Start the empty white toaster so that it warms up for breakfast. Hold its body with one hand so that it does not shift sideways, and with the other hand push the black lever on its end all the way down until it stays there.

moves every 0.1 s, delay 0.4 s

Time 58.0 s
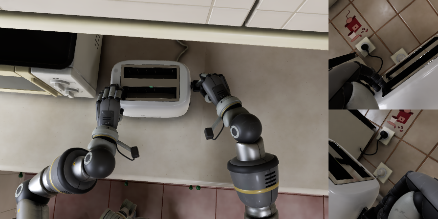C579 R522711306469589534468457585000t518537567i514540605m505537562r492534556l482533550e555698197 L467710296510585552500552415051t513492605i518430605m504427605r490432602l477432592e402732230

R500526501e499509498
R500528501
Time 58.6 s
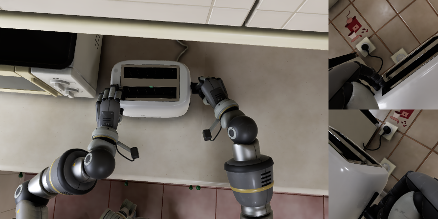C579 R523720306469589535469456584000t518537567i514541605m505537562r492534556l482533550e554702196 L467710295510585552500553415049t513490605i518430605m504425605r490434602l477432592e402732230

R500508501
L501505501498500500500
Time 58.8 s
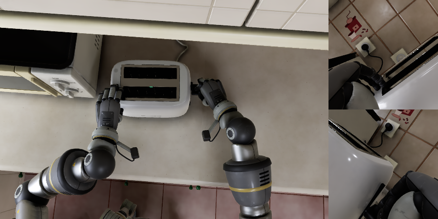C579 R523724306469588535469456584000t518537567i514541605m505537562r492534556l482533550e553704196 L467710295510585552500553415049t513490605i518430605m504425605r490434602l477432592e402732230

hold
hold
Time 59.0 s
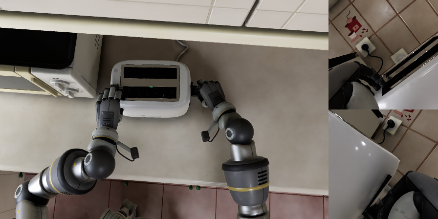C579 R523728307469589534469456584000t518537567i514540605m505537562r492534556l482533550e553706196 L467710295510585552500553415050t512490605i518430605m504425605r490434602l477432592e402732230

Ri501497499
Ri501496499
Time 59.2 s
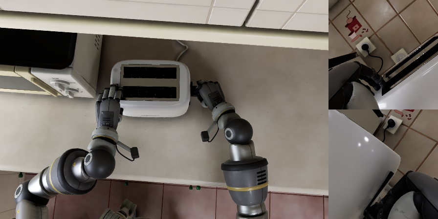C579 R522728306469588535468456584000t518537567i514542605m505537562r492534556l482533550e553706196 L467710295510585552500553415049t512490605i518430605m504425605r490434602l477432592e402732230

hold
R501507501 Li500503500m500504500
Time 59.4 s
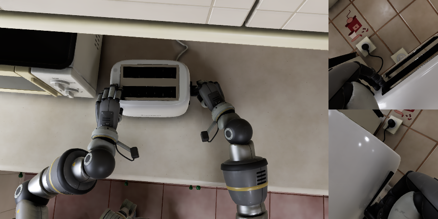C579 R522728307469588535468456584000t518537567i514542605m505537562r492534556l482533550e553706196 L467710295510585552500553415049t512489605i518430605m504425605r489433602l477432592e402732230

R501501501i500494498 L502504501t500499500i500501500m500502500
R502493500i500493498 L503502501t500501500i500499500m500499500r500499500
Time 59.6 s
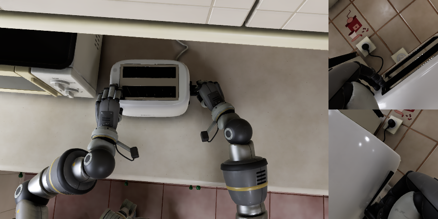C579 R522729307469588535468456584000t518537567i514543606m505537562r492534556l482533550e553706196 L467710296510585552500553415049t512489605i518430605m503425605r489433602l477432592e402732230

R504483498 L503498500l500499500
R506473495 L502493498
R510469487i500502501 L500487495
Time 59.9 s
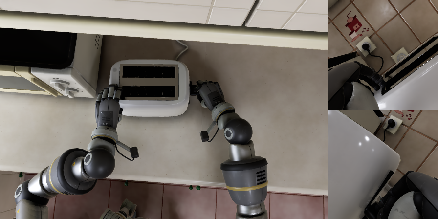C579 R522729307469588535468456584000t518537567i515543606m505537562r492534556l482533550e552706196 L467710296510585552500553415049t512489605i518430605m503425605r489433602l477432592e402732230

R514469479 L498484492t500503500i500499500m500499500r500497500l500497500
R517471470e533495477 L497483488t500507500i500495500m500495500r500491500l500494500
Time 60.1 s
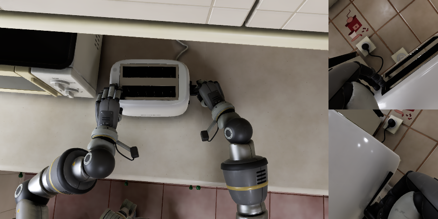C579 R523727307469589534468457585000t518537567i515538604m505537562r492534556l482533550e554705196 L467710296510585552500552415051t512490605i518429605m503424605r489433602l477432592e402732230

R517474463i500501500e536497472 L496483484t500510500i500492500m500492500r500488500l500491499
R515478460e533500470 L495485481t501512500i500490500m500489500r500487500l500491498
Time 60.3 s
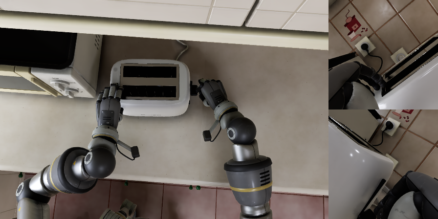C579 R524720305469589534468457585000t518537567i515537603m505537562r492534556l482533550e558703194 L468708295510585551500551414051t512490605i518429605m503424605r489432602l477431592e403731232

R512482461e528501471 L495488480t501512499i500492500m500491500r500488500l500490496
R509487469e521500476 L496492484t501511498i500490499m500494500l500491496
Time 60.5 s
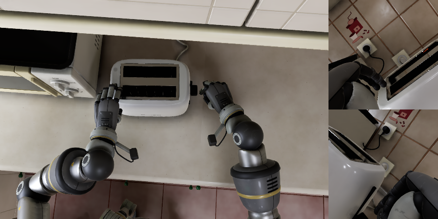C579 R527714300469589534468457584000t518537567i515539604m505537562r492534556l482533550e565702190 L467705293510585551500551414053t512491605i518428605m503424605r489431602l477430592e403730233

R506492478i500501500 L497495488r500493500l499493496
R503496489 L498498494t500504499
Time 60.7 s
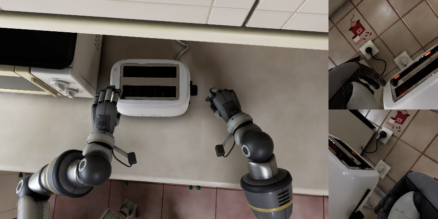C579 R531708292470589534468457584000t518537567i515539604m505537562r492534556l482532550e572701183 L466701290510585551500551414064t512497605i518423605m503418605r489423602l477423591e403729234

Ri500501500
Ri499503501
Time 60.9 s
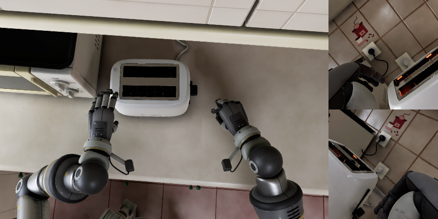C579 R533704284470589534468457585000t518537567i515538604m505537562r492534556l482532550e577701178 L465698285511585551500551414078t513505604i518417605m503412605r489415602l477418589e403728234

L500500500
R500501500i499501501
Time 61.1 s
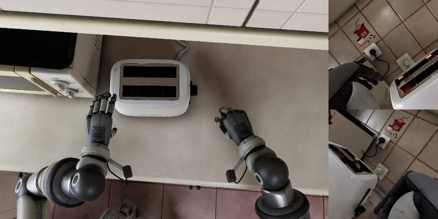C579 R534703280469589534468457584000t518537567i515538604m505537562r492534556l482532550e578701176 L465697283511585551500551414081t513509603i518412605m503411605r489413602l477415587e403728234

Ri500501500
Ri500501500
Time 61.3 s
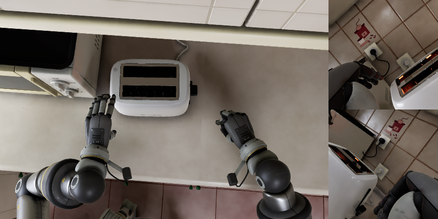C579 R534703279469589534468457585000t518537567i515538604m505537562r492534556l482532550e579701176 L464697283510585551500551414081t513510603i518411604m503411605r489410602l477415587e403728234

R500502500
hold
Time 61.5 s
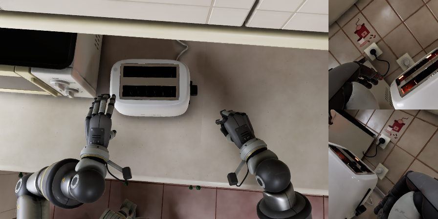C579 R534703279469589534468457585000t518537567i515539604m505537562r492534556l482532550e579701176 L464697283510585551500551414081t513510603i518411604m503411605r489410602l477415587e403728234

hold
hold
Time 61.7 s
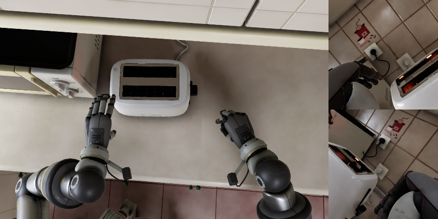C579 R534703279469589534468457585000t518537567i515539604m505537562r492534556l482532550e578701176 L464697283510585551500551414081t513510603i518411604m503411605r489410602l477415587e403728234

hold
hold
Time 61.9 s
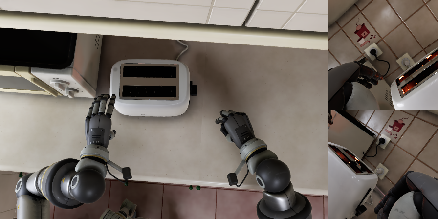C579 R534703279469589534468457585000t518537567i515540604m505537562r492534556l482532550e578701176 L464697283510585551500551414081t513510603i518411604m503411605r489410602l477415587e403728234

hold
hold
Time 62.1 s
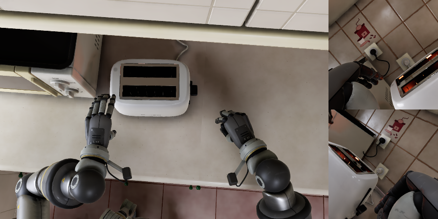C579 R534703279469589534468457585000t518537567i515540604m505537562r492534556l482532550e578701176 L464697283510585551500551414081t513510603i518411604m503411605r489410602l477415587e403728234

hold
hold
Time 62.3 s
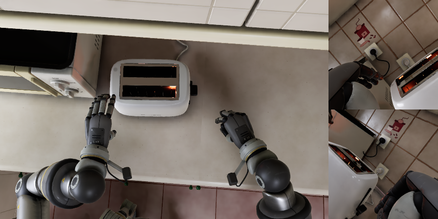C579 R534703279469589534468457585000t518537567i515540604m505537562r492534556l482532550e578701176 L464697283510585551500551414081t513510603i518411604m503411605r489410602l477414587e403728234

Ll500498499
hold
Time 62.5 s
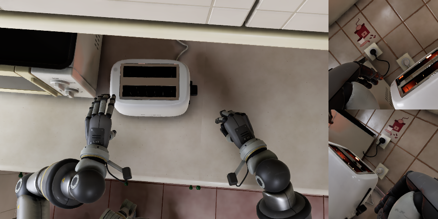C579 R534703279469589534468457585000t518537567i515540604m505537562r492534556l482533550e578701176 L464697283510585551500551414081t513510603i518411604m503411605r489410602l477414587e403728234

hold
hold
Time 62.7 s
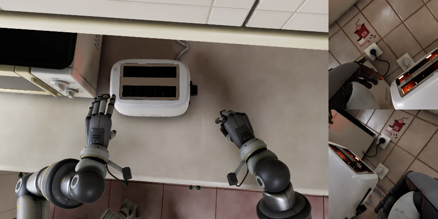C579 R534703279469589534468457585000t518537567i515540604m505537562r492534556l482532550e578701176 L464697283510585551500551414081t513510603i518411604m503411605r489410602l477414587e403728234

hold
hold
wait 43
done
